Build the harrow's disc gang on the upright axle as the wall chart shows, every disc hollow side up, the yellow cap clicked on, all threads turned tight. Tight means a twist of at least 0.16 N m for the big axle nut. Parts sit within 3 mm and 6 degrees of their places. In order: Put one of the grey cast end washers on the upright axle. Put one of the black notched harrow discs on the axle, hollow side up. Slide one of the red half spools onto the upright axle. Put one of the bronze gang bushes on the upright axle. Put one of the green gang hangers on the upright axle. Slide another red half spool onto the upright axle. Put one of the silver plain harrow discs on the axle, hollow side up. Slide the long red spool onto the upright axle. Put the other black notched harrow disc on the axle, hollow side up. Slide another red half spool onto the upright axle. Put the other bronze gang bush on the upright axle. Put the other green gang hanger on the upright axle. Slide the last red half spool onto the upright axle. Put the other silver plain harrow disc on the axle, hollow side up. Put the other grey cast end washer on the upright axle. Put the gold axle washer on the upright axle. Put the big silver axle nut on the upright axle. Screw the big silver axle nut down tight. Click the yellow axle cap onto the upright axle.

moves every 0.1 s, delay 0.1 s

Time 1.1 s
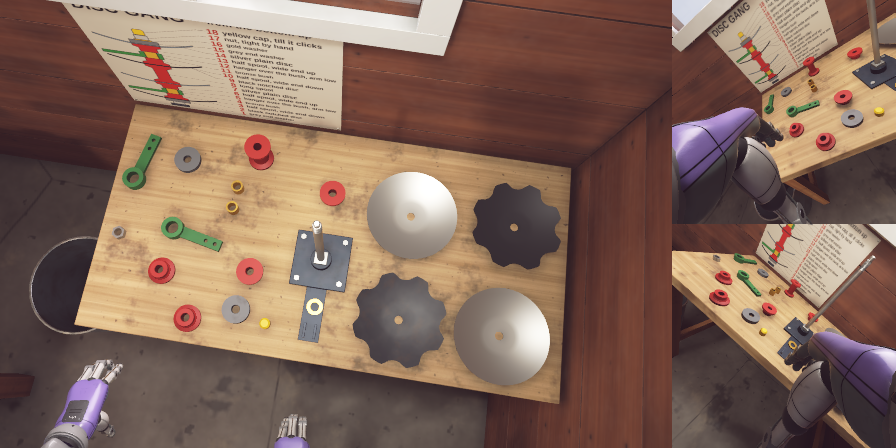C575 R480790209500600500498500600096t515488623i521606624m504606625r487607622e505794137 L398768235500600500503500400096t515512623i521394624m504394625r488393622e344752170

hold
R503501503500501501500e506499501
R509502506500503503500e515497501
R516504511500505506500e516497500
R522506516500507509500
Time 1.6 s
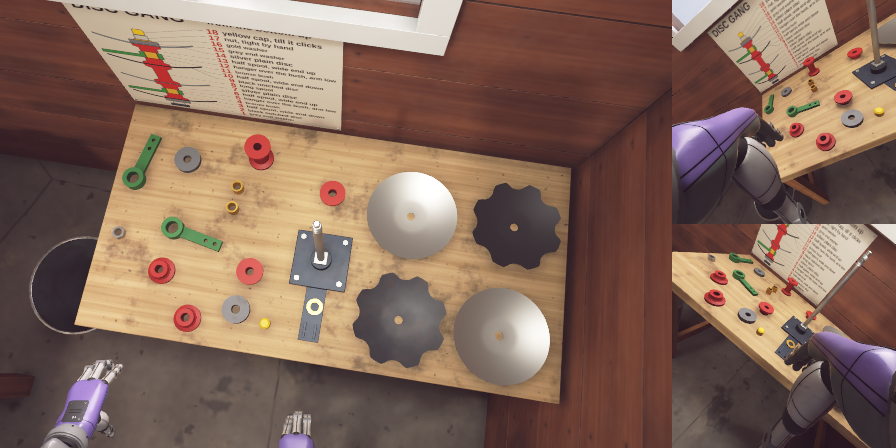C575 R483791211497600500501500600096t515488623i521606624m504606625r487607622e508793137 L398768235500600500503500400096t515512623i521394624m504394625r488393622e344752170

R529507521501509511500
R534508525502510512500
R536509526502511513500
R537510526503512513500e512497501
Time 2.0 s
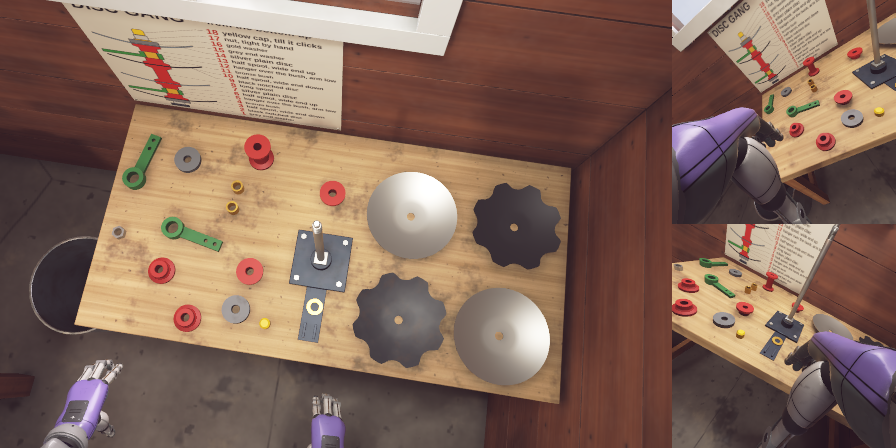C575 R495794221480598502514500599096t515488623i521606624m504606625r487607622e511793137 L398768235500600500503500400096t515512623i521394624m504394625r488393622e344752170

R536510526503512512500e517496501
R537510526504512512500
R537510526505512513500
R535510524505511512500
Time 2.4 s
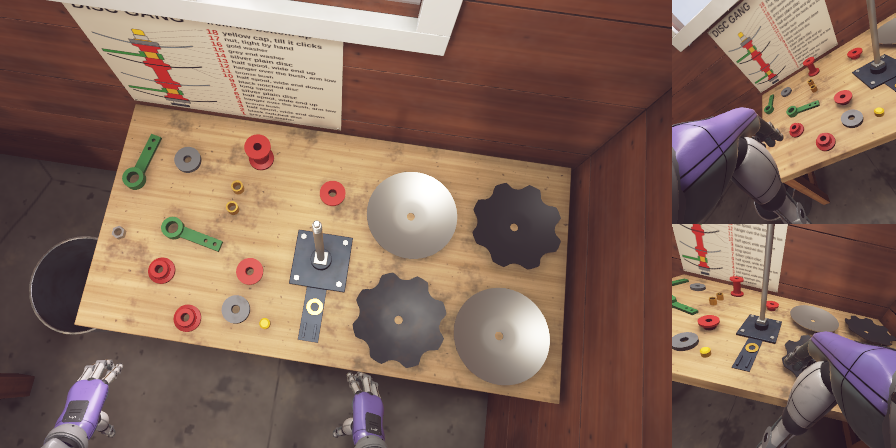C575 R512799234460591513533501594096t515488623i521606624m504606625r487607622e516791139 L398768235500600500503500400096t515512623i521394624m504394625r488393622e344752170

R532509523505510510500
R528508520505509509500
R521507515504508507500
R514505510503505504500
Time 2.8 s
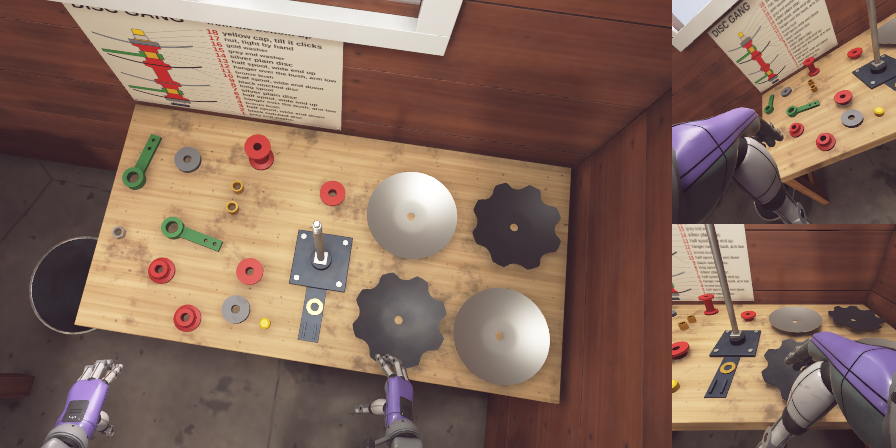C575 R523802242451584524544500590096t515488623i521606624m504606625r487607622e516791142 L398768235500600500503500400096t515512623i521394624m504394625r488393622e344752170

R508503506501503502500
hold
hold
hold
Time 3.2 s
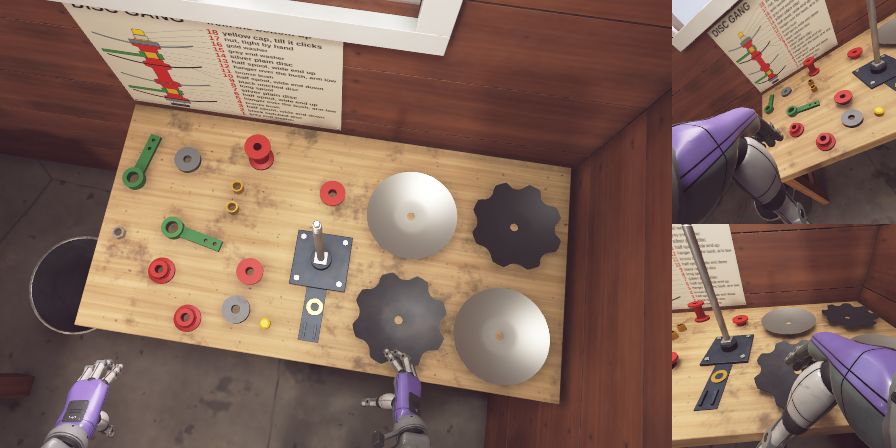C575 R526803244449582527548501588096t515488623i521606624m504606625r487607622e516790144 L398768235500600500503500400096t515512623i521394624m504394625r488393622e344752170

hold
R500500500
B503500499
B510501497
B521502494
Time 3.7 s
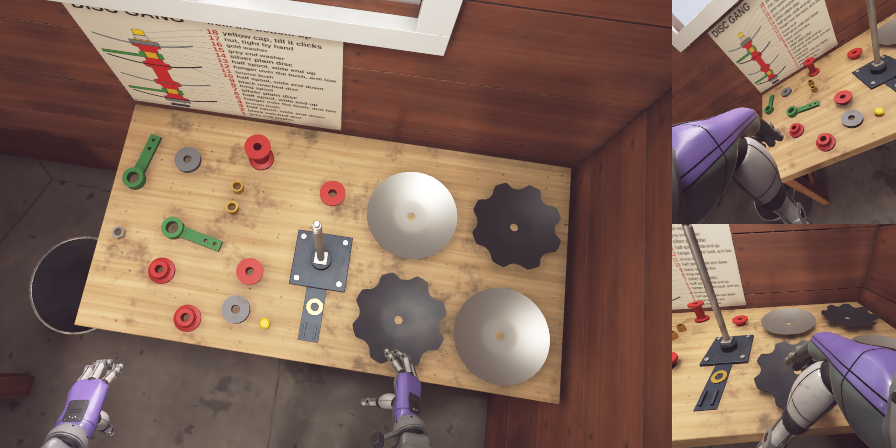C575 R527802245450582527548500588096t515488623i521606624m504606625r487607622e516790144 L399768236500600500502500400096t515512623i521394624m504394625r488393622e344752171

R500501502500500500500 B531503491
B540504489
B549504486
B555504484
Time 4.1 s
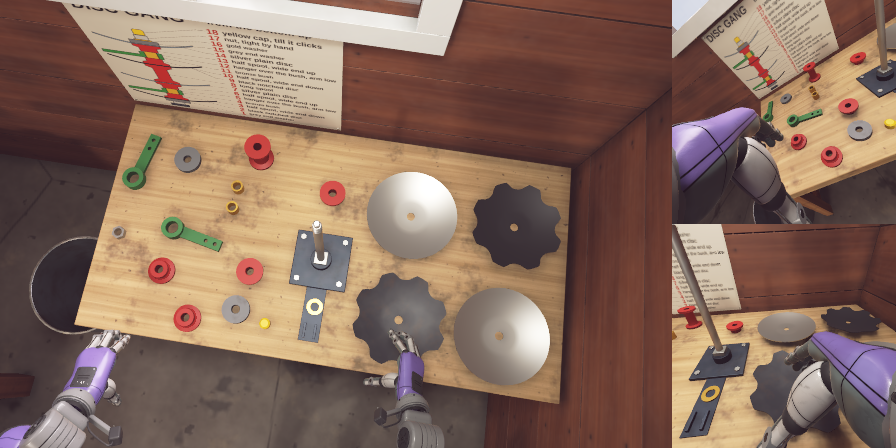C575 R529802260451582529551500586096t515488623i521606624m504606625r487607622e516790160 L401768255500600500499500400096t515512623i521394624m504394625r488393622e344752193

B560505483
B565506482
B567506480
B566505480
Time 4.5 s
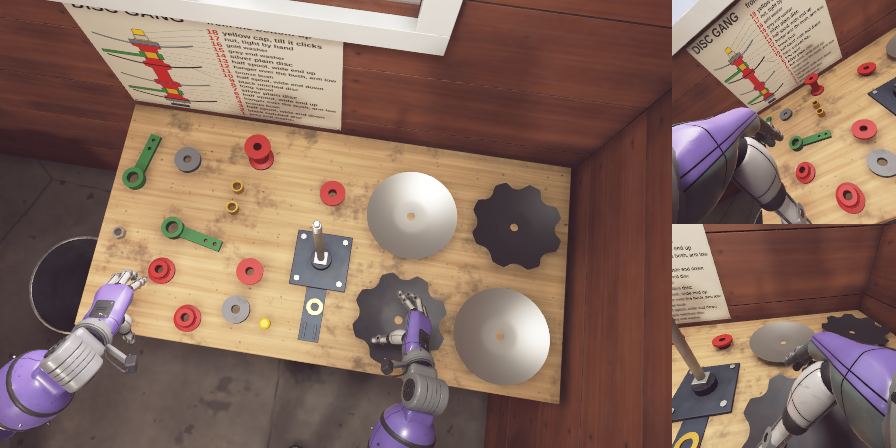C575 R534803280452582531555500584096t515488623i521606624m504606625r487607622e516790177 L406768282500600500494500400096t515512623i521394624m504394625r488393622e346752217

B565505481
B564505482
B559505483
B554504484
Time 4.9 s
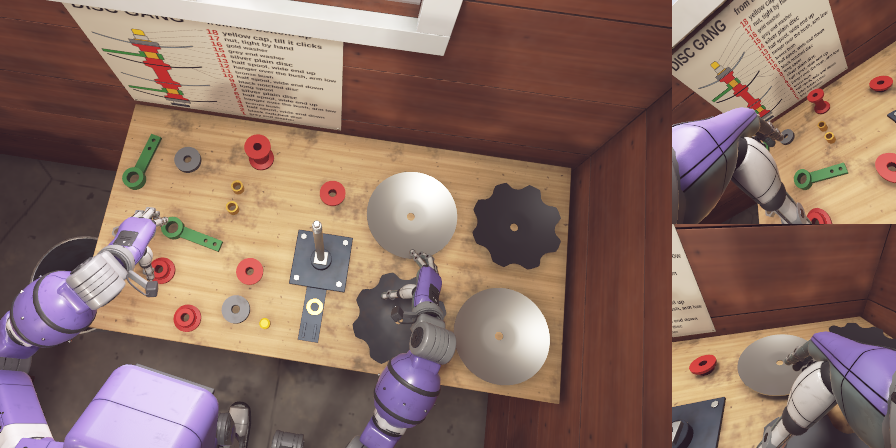C575 R542803306454582534560500580096t515488623i521606624m504606625r487607622e517790207 L414768316500600500488500401096t515512623i521394624m504394625r488393622e351752259

B546504487
B538503489
B528502492
B518502495
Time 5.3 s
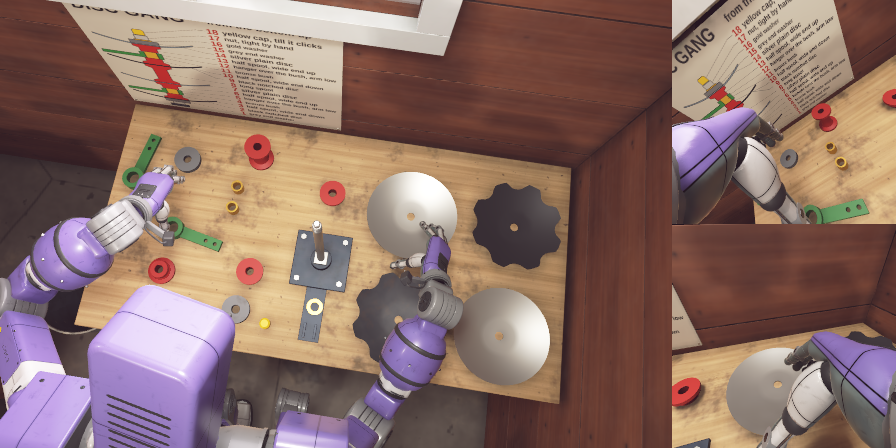C575 R547803318455582536563500578096t515488623i521606624m504606625r487607622e519790220 L419768333500600500485500401096t515512623i521394624m504394625r488393622e354752276

B509501497
hold
hold
R500500500
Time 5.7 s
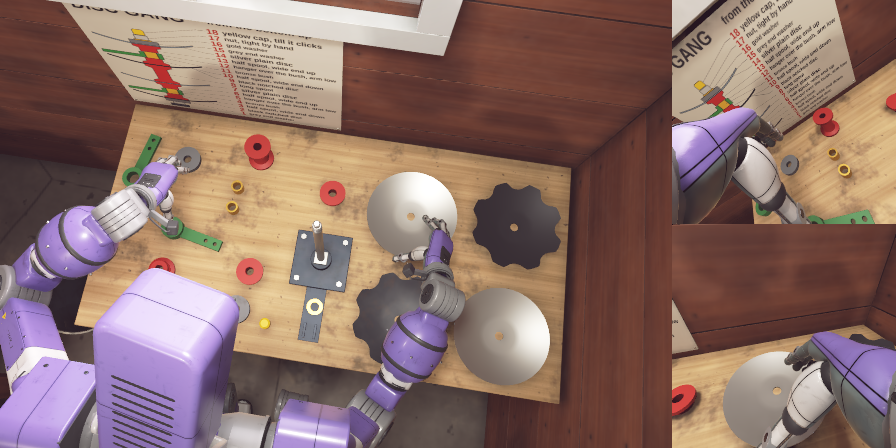C575 R548803321455582536563500577096t515488623i521606624m504606625r487607622e519790224 L420768336500600500484500401096t515512623i521394624m504394625r488393622e355752282

hold
hold
hold
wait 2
Li499500500m500513500r500505501
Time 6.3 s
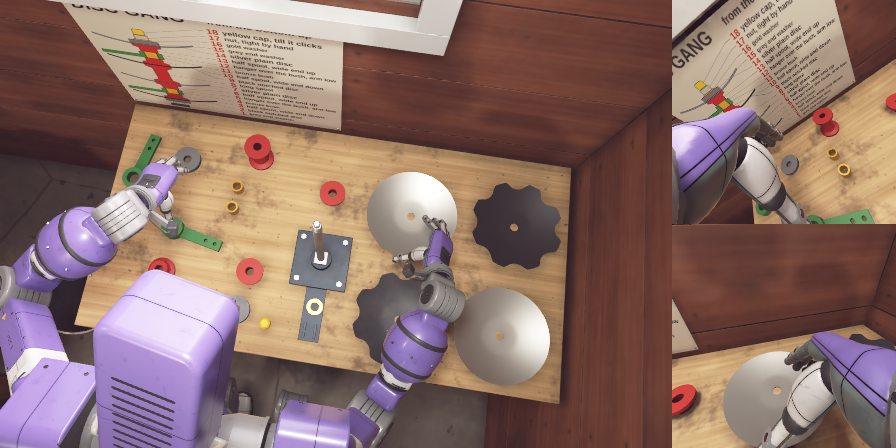C575 R548803321455582536563500577096t515488623i521606624m504606625r487607622e519790224 L420768336500600500484500401096t515512623i521394624m504394625r488393622e355752282

Li497500500m500539491r500528499
Li495500500m501557468r501560478
Li495500500m502548453r502560452
Lm502524459r504536447
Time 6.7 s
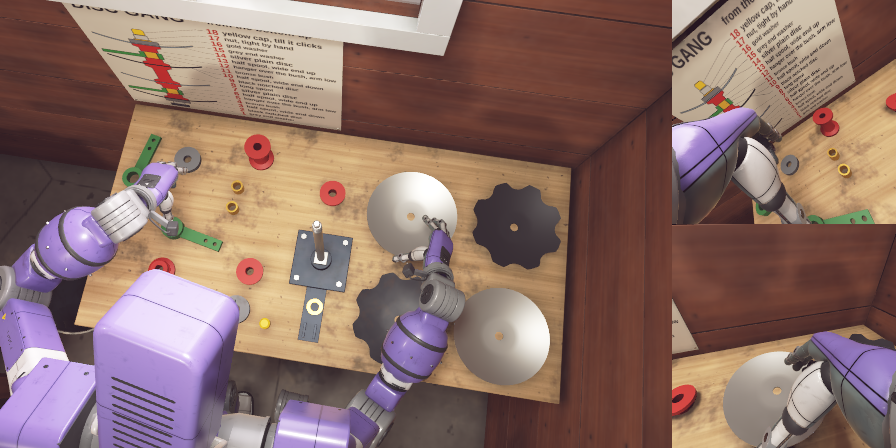C575 R548803321455582536563500577096t515488623i521606624m504606625r487607622e519790224 L420768336500600500484500401078t515512623i517395624m505443607r486439613e355752282

Lm501506478r502508469
Lr500501490
Lr500500496
hold
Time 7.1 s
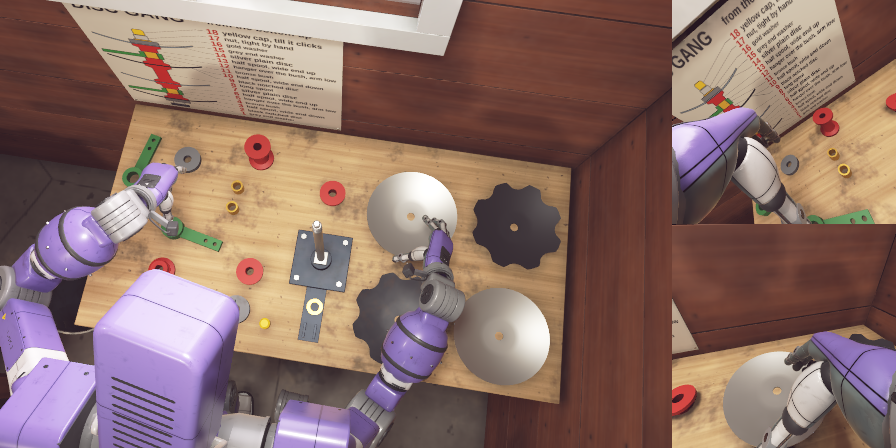C575 R548803321455582536563500577096t515488623i521606624m504606625r487607622e519790224 L420768336500600500484500401072t515512623i515395624m506456575r490460570e355752282

hold
hold
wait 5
Re511497493
Re525492483
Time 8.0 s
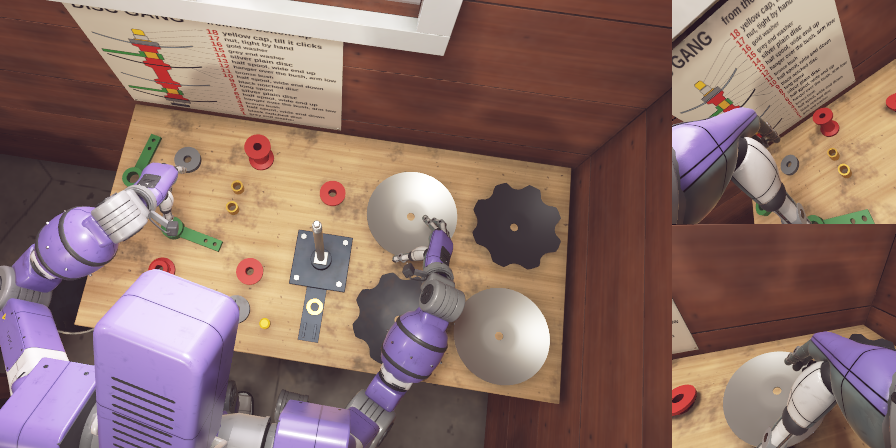C575 R548803321455582536563500577096t515488623i521606624m504606625r487607622e521790223 L420768336500600500484500401072t515512623i515395624m506456575r490460566e355752282

Re533488479
Re535485479
Re536481481
Re534478484
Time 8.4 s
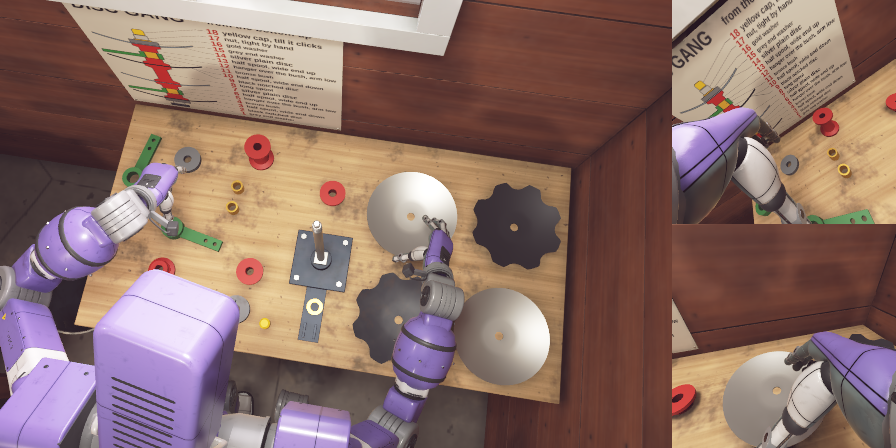C575 R548803321456582536563500577096t515488623i521606624m504606625r487607622e532785216 L420768336500600500484500401072t515512623i515395624m506456575r490460566e355752282

Re533476487
Re532474489
Re531472492
Re524476495
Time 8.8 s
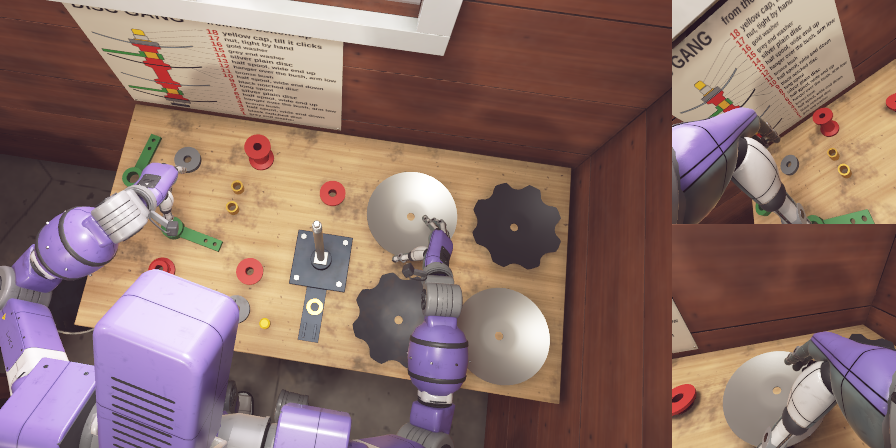C575 R548803321456582536563500577096t515488623i521606624m504606625r487607622e547775210 L420768336500600500484500401072t515512623i515395624m506456575r490460566e355752282

hold
hold
hold
hold
hold
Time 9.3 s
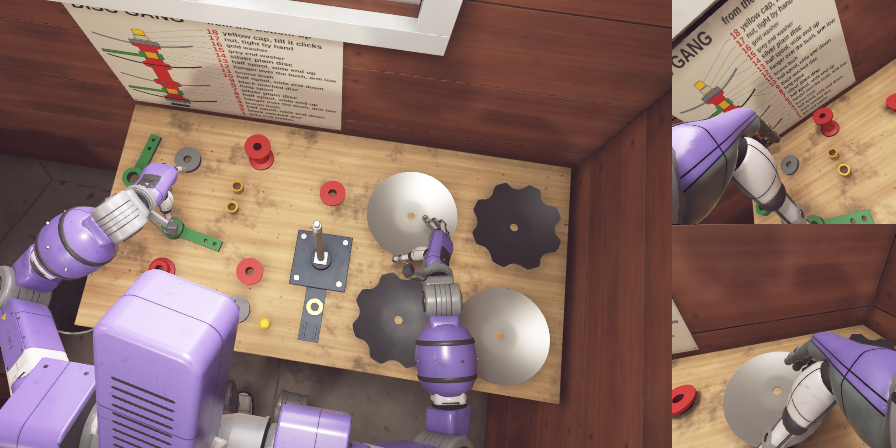C575 R548803321455582536563500578096t515488623i521606624m504606625r487607622e553769209 L420768336500600500484500401072t515512623i515395624m506456575r490460566e355752282

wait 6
Ri501500500r500495501
Rm501500500r500472499
Ri502500500m502500500r501440477
Rr502440452
Rr504464447
